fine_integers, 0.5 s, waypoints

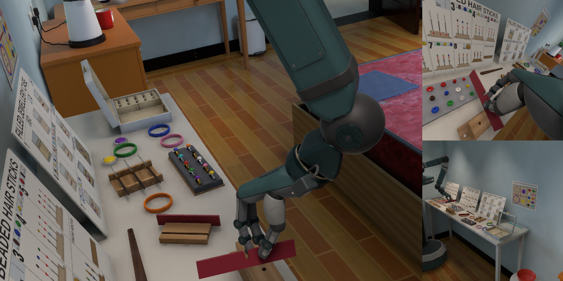R 376 91 149, 3 28 -96, 98 -17 -2, 0, tips 16 37 124, 21 59 125, 3 45 126. Base. Camera 103 536 615, 52 -71 -47, -84 -53 -14
37578,9102,14850,-22431,-18789,-2986,0,1589,3734,12395,2105,5903,12542,271,4474,12568,0,0,0

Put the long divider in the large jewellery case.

37570,9085,14851,-22408,-18795,-2995,0,1354,5181,11870,2105,5622,12464,559,3646,12041,-5884,879,-3067
